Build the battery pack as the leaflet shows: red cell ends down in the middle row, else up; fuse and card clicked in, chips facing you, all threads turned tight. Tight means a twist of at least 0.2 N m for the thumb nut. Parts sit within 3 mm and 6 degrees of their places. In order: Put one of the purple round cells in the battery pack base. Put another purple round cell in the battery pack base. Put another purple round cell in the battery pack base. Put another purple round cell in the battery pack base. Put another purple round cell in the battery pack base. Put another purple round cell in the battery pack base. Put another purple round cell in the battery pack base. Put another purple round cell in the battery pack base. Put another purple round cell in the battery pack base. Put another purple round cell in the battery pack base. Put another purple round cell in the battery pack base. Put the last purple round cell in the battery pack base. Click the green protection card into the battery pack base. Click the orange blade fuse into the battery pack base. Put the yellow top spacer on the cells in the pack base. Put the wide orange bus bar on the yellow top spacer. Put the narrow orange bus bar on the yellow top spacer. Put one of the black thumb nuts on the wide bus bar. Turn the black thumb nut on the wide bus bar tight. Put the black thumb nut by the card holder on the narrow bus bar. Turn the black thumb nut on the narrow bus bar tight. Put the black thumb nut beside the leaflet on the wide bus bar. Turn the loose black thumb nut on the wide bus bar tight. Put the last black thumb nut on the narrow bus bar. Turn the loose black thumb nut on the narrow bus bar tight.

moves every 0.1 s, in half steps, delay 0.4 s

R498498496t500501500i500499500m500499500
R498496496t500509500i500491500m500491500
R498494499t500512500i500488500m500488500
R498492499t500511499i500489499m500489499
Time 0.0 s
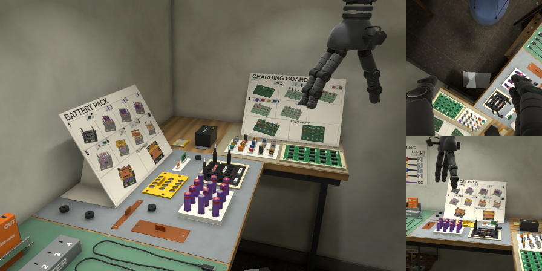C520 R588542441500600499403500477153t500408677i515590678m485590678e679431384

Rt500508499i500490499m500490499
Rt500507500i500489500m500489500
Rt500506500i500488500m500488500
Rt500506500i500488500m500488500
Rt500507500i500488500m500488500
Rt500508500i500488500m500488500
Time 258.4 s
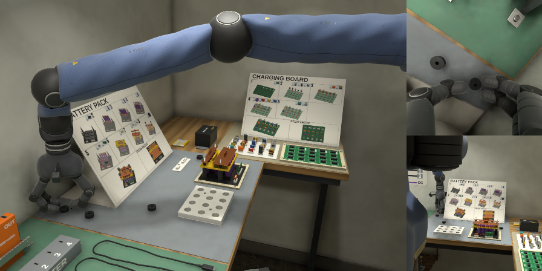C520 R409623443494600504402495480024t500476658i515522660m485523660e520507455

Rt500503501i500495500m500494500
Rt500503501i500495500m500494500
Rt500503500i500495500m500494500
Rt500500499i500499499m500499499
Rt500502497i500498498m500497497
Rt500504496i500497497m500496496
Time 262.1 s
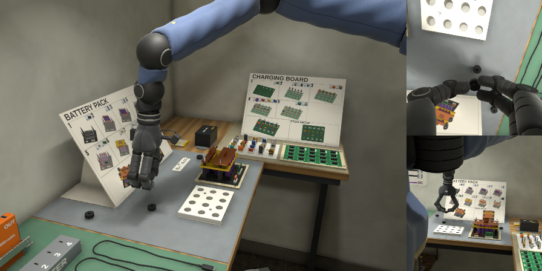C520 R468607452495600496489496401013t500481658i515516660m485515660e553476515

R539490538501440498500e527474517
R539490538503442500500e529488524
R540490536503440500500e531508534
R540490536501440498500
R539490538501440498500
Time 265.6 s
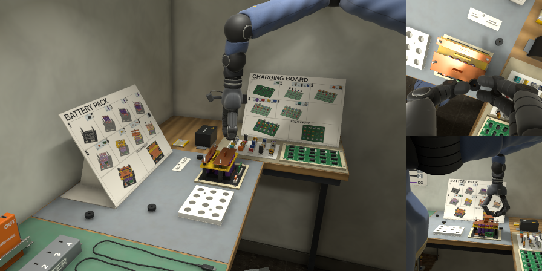C520 R530596514500600500491500600013t500481658i515516660m485515660e621472558

hold
hold
hold
hold
hold
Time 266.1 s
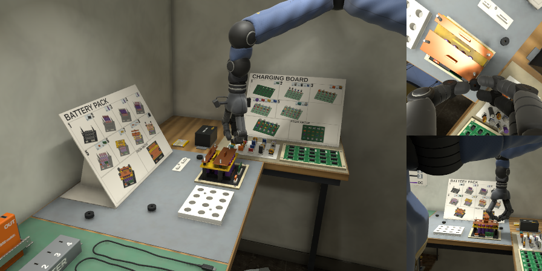C520 R532601517500600500476500597013t500481658i515516660m485515660e623473559

hold
hold
hold
R500496497
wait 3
R500498497
R494498495
R491498492502500501500
R490498494
R491498495
R491498495t500504498i500496497m500497499
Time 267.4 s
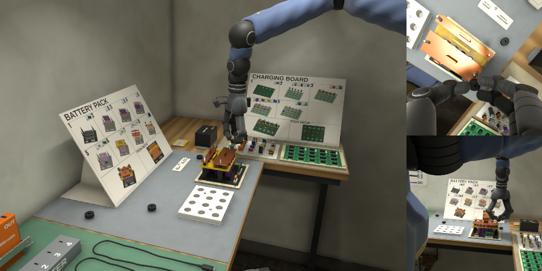C520 R532601517500600500476500597013t500481658i515516660m485515660e623473559

R490498494
R492498494
R498500496
R500502497
hold
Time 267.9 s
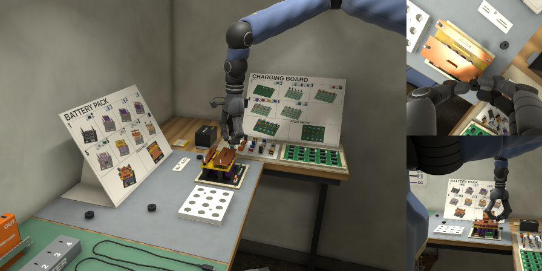C520 R529601516500600500476500597013t500481658i515516660m485515660e620473558

R501500498
R503502497
R503504497
R501496498
R501496498
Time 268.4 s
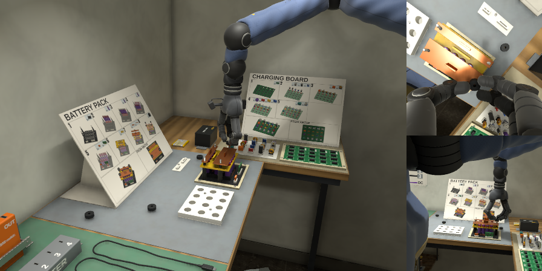C520 R528602516500600500476500597013t500481658i515516659m485515660e619474558

hold
hold
hold
hold
hold
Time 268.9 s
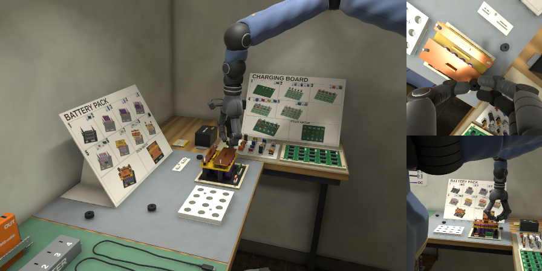C520 R528602516500600500476500597013t500481658i515516659m485515660e619474558

hold
R500498497
R500500497
hold
R501500498
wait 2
R504500498
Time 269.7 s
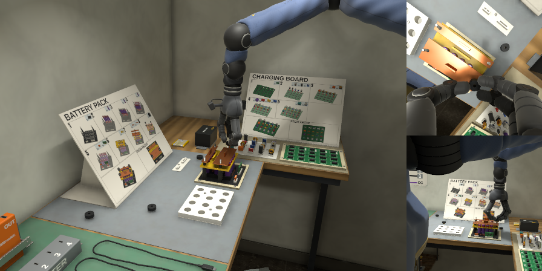C520 R528602516500600500476500597013t500481658i515516659m485515660e619474558

Ri500497499m500496498
R504498498
R504498495
hold
R501498496
R498498496
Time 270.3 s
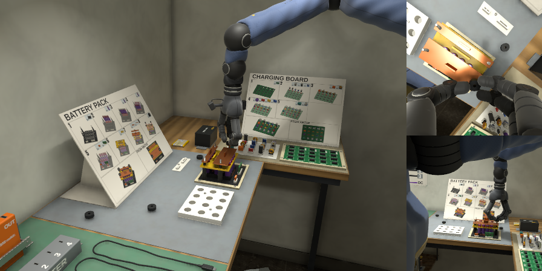C520 R528602516500600500476500597013t500481658i515516659m485515660e619474558

hold
R498498496
R500500497
hold
hold
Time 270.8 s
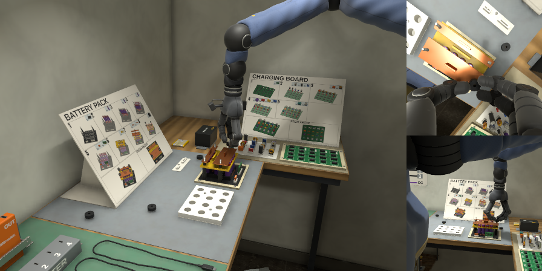C520 R528603516500600500476500597013t500481658i515516660m485515660e619474558

hold
R501498498
R500500497
R500504497
R500504497t500502499i500498499m500497499
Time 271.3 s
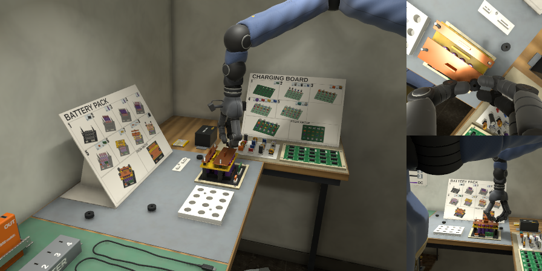C520 R528603516500600500476500597013t500481658i515516660m485515660e618474558

R501494498t500503499i500497499
hold
Rt500504498i500497499m500496498
hold
hold
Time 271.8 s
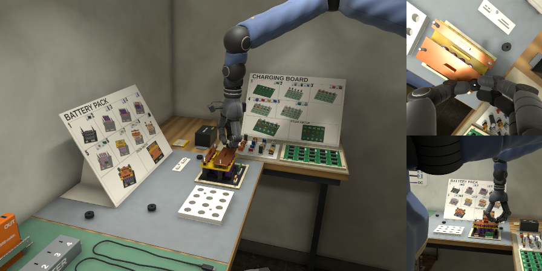C520 R528604516500600500476500597012t500481658i515515660m485515660e618475558

hold
R500496497500516500500t500505498i500496499m500495498
R501498498498534499500
R501498498498558499500t500506497
R501496498500576500500i500496498e500512503
R501498498500588500500
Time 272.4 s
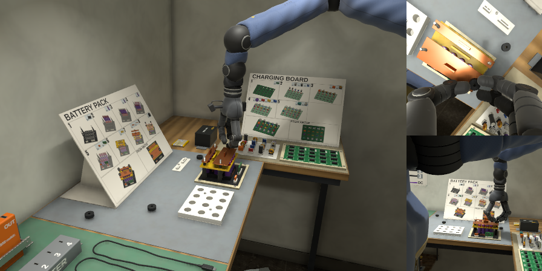C520 R528604516500600500477500597012t500481659i515515660m485515660e619475558

R500496497500594500500
R500498497500596500500e502516504
R500498497500594500500
R500496497500596500500e500514503
R498496499500596500500
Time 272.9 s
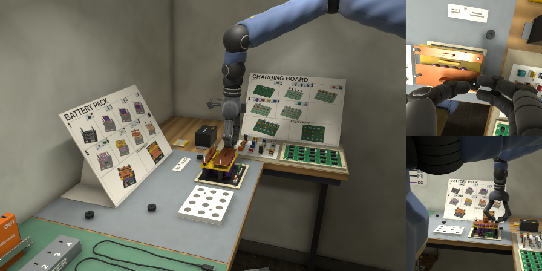C520 R528604516500600500540500591012t500481659i515515660m485515661e619478559

R500496500500598500500e506510505
R500496500499598502500
R500496500500596500500
R500496500500596500500e500516503
R500496500500596500500
